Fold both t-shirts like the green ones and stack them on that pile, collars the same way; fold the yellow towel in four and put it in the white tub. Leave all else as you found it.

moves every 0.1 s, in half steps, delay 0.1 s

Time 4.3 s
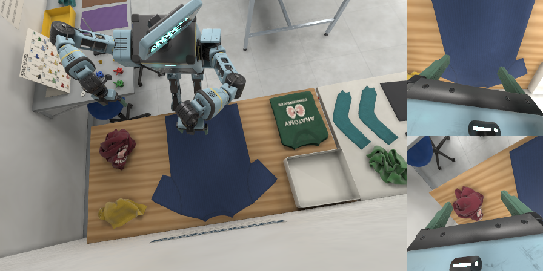C571 R364744381501600500600499490110e318682445 L474738336500600500600500491110e522716385

B507534497
B508535497
B509536497
B509538498
B508538497
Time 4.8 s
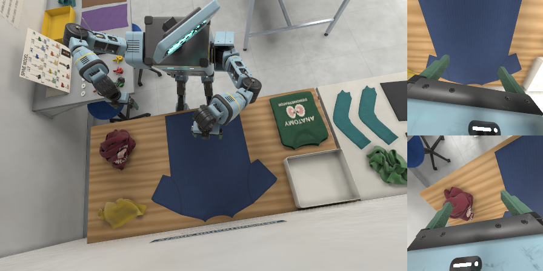C571 R381744376501600500599499489110e336682441 L491738329500600500600500490110e539716378

B508538497
B509538497
B509537498
R499500499 B508536498
B507534498
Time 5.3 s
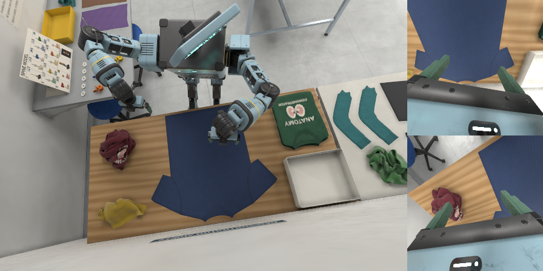C571 R401744369501600500599499488110e356682435 L510738322500600500599500489110e558716370

B507532497
B507529497
B506526498
B505523499
B505521499
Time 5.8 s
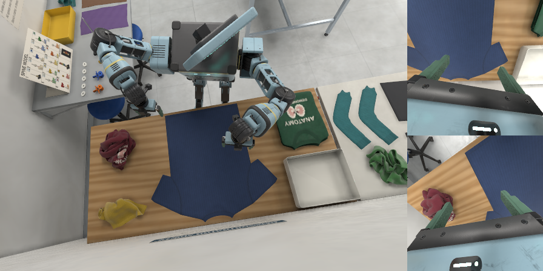C571 R416744365501600500599499488110e372682430 L524738316500600500599500488110e574716364

B504517499
B503513499
B502509499
B501505499
hold
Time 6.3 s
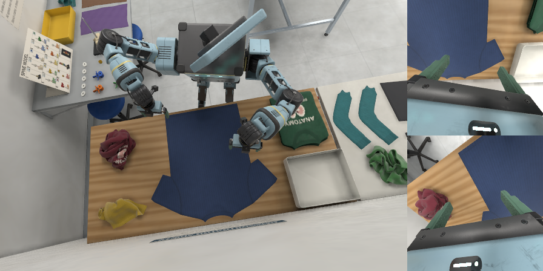C571 R423744362501600500599499487110e380682428 L531738313500600500599500488110e582716361

hold
hold
hold
hold
hold
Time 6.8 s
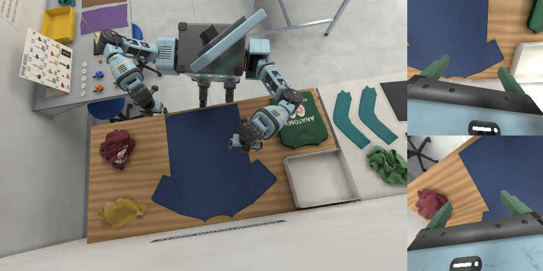C571 R422744363501600500599499487110e380682428 L531738313500600500599500488110e582716361

R496500502
R490498502500502500500
R483494504499504501500
R475492504499506501500
R468492509497508500500e490500526
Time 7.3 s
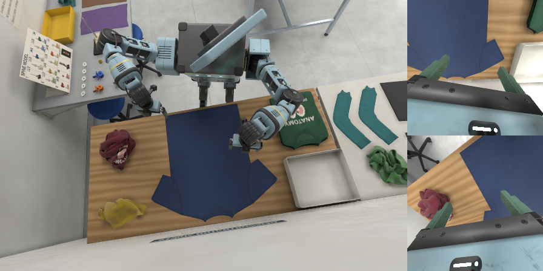C571 R420743363500600499599500485110e379682429 L531738313500600500599500488110e582716361

R460490512496508502500e488500535
R454488515496510502500e485502538
R450488517497512500500e481506539
R445490520497512500500e480510544
R441492525497514500500e479514548
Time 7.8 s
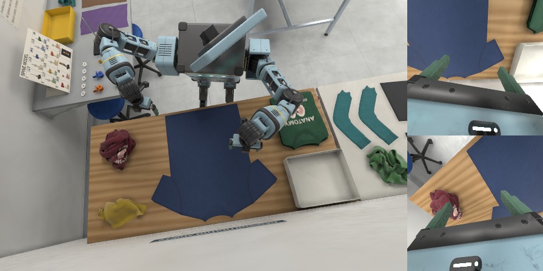C571 R408740367500600496597499476110e375683438 L531738313500600500599500488110e582716361

R439494529497514500500e476518551
R438496533497514497500e475524552
R440500537497514497500e473528554
R443506537498514496500e473534551
R445510537498512493500e475538550
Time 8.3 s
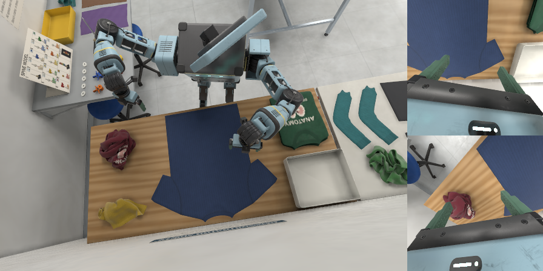C571 R391739376501600493593496463110e369689452 L531738313500600500599500488110e582716361

R450516538500510492500e473544548
R454522539500510492500e473550543
R461530535500508492500
R469534532501504490500
R478536528502502489500
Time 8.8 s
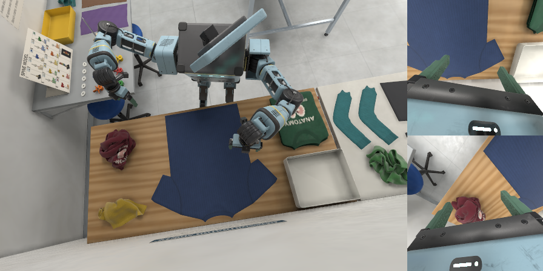C571 R378745386509599491588488455110e361702465 L531738314500600500599500488110e582716361

R486540522502500489500e478562515
R494542516502496489500e476568506
R501542511504492490500e477570496
R507542504504490490500e481564488
R517542499502488491500e485558481
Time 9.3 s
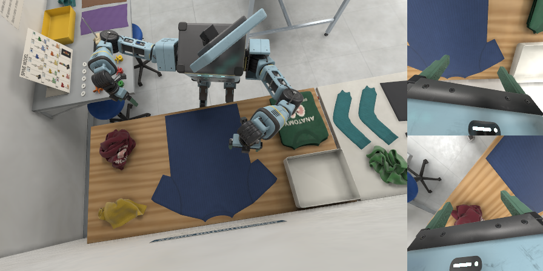C571 R376756391520598494588479458110e355720469 L531738313500600500599500488110e582716361

R521538495502486494500e486558474
R525532490504484496500e487554467
R529530486503482497500e489544461
R532526483503480500500e493540456
R532520483504480501500e496534451
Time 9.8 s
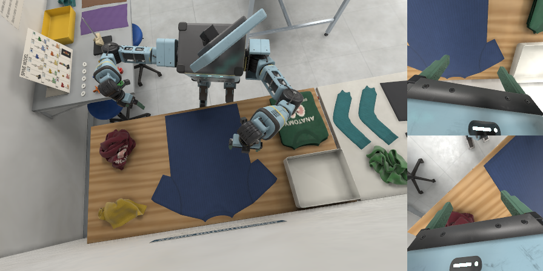C571 R382766388526597499592475470110e351735461 L531738313500600500599500488110e582716361

R533516481503480503500e496528448
R533512481502478504500e499518451 Le500496503
R530508481502478507500e499510451
R530502481500478508500e503504449
R529500483499480510500e504500453
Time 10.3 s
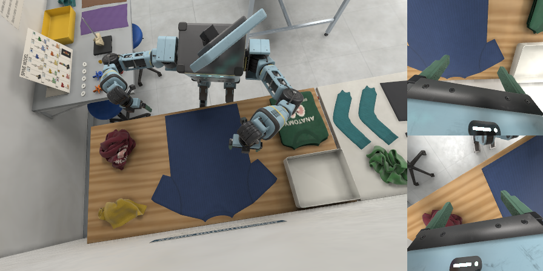C571 R391769383521597507597480489110e350741448 L531738313500600500599500488110e582716361

R525500484501482511500e505496456
R522498485501484511500e507490456
R519496485501486511500e508490458
R516494488499486510500e507490468
R514494491499488510500e507490471
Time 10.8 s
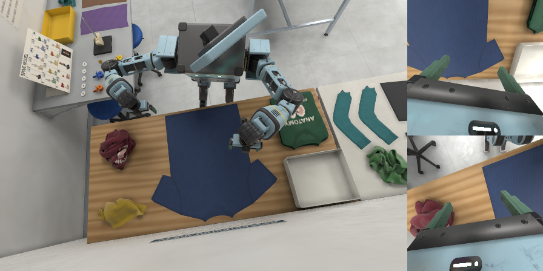C571 R397769379510599510599490504110e352740436 L531738313500600500599500488110e582716361

R511494491499490510500e507486474
R509496492499490510500e506488478
R508494494500492508500e503488484
R505496497500494506500
R503498497
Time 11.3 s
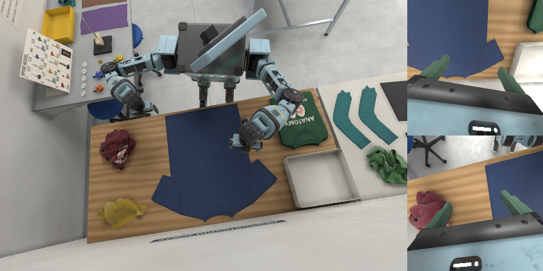C571 R400768377500599510599498514110e354736429 L531738313500600500599500488110e582716361

R501498499500498503500
hold
hold
hold
E488506
E461518
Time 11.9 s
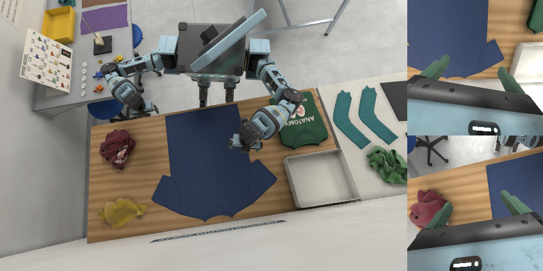C571 R400767377498599510599500515110e354736428 L531738313500600500599500488110e582716361

E427534
E399546
E387552
E395548
E422536
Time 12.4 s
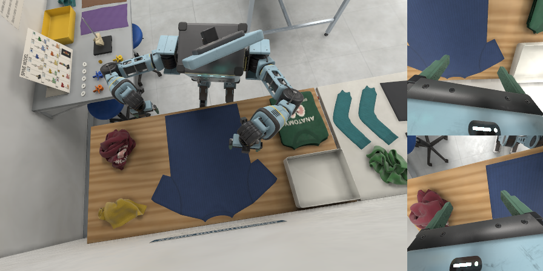C571 R400767377498599510599500515110e354736428 L531738313500600500599500488110e582716361

hold
hold
hold
hold
hold
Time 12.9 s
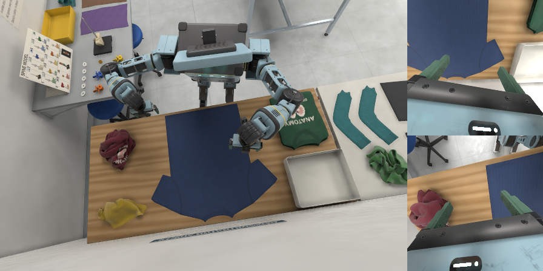C571 R400767377498599510599500515110e354736428 L531738313500600500599500488110e582716361

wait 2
R522504500500500500460 L510510497498498500460
R548508502500500500460 L521522492496496500460e523496508
R574512502500500500460 L533534485496494500460e537492517
R592516503500500500460 L541538483494492502460e543490519
R598520506502500500461e531494432 L544542481494492502466e543496519
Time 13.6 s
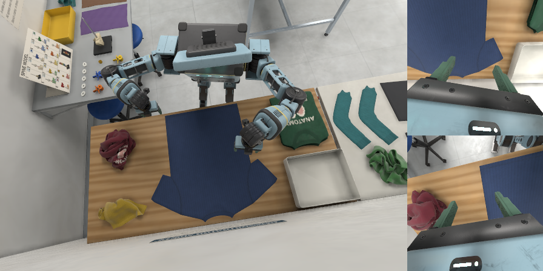C571 R409769377498599510599500515079e356736422 L535742312500600498600499491079e587715363

R596522510e538494431 L541546483494492500500
R594524509e542498431 L537546483494492500500
R593526511e546502431 L538548481494490500500
R593524511502500498500e554502430 L538546481494490500500
R593526513 L537548483492492499500
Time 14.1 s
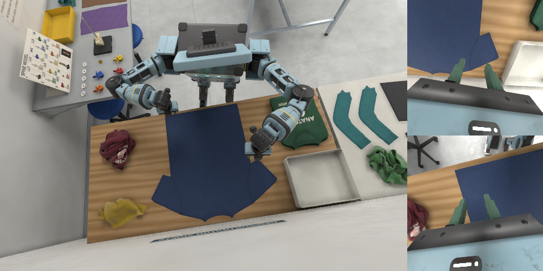C571 R435775379498599511599500515040e367735402 L546755307501600492600499499045e597718366

R593528513 L535550483492492499500
R591528515 L533550483494492502500
R589530515502500500500 L531550482494492502500
R589530517 L531552484494490500500
R589530519 L531550484494490500500
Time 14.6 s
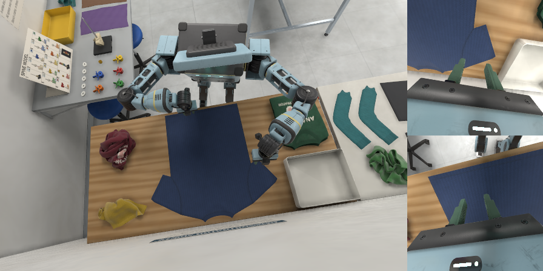C571 R461783383498599513599500515040e386737384 L556769302501599486600500507045e604726368

R589532517500500498500e582508458 L529552484494492500500
R587532519502500498500 L529552482494494500500
R585532519 L527554482494494500500
R584534523502500500500 L525556484
R584536525502500500500 L523554486
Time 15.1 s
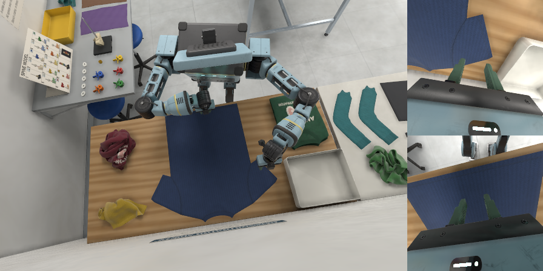C571 R485791388498599515599500515040e410741373 L564783298503598481599500514045e608732370

R584538527502500498500 L523556486
R582540529502500498500 L523558486
R582542531502500500500 L521558486
R582544532502500500500 L519558485
R580544532502500498500 L517560485
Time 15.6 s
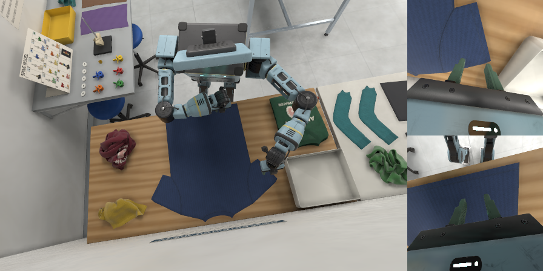C571 R508802396497598517599501515040e435748369 L570799294503598481599500515045e609740370

R576544534502500498500e577524512 L517560485
R560536527502500498500 L513548489
R541524519 L509532493
R519512510 L504514494
hold
